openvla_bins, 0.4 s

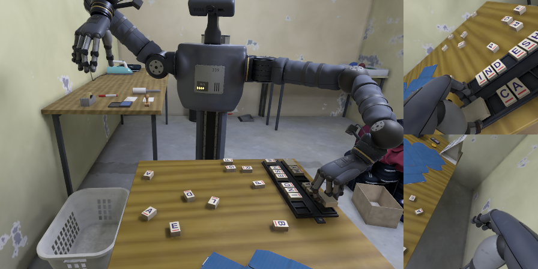R -287 -199 727, -3 93 38, -14 37 -92, 96, tips 15 -12 123, 21 106 124, 4 106 125, -13 107 122, -28 104 102. L 351 175 714, -3 93 38, 100 0 9, 31, tips 15 -21 125, 24 -67 126, 6 -68 126, -10 -42 58, -21 -41 52. Base. Camera 465, 3 -93 -38

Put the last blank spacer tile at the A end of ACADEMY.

128 128 128 128 128 128 255 128 128 128 128 128 128 128 128 128 128 128 128 128 128 128 127 131 129 128 128 128 44 128 128 128 128 128 128 128 128 128 128 128 128 128 128 128 128 128 128
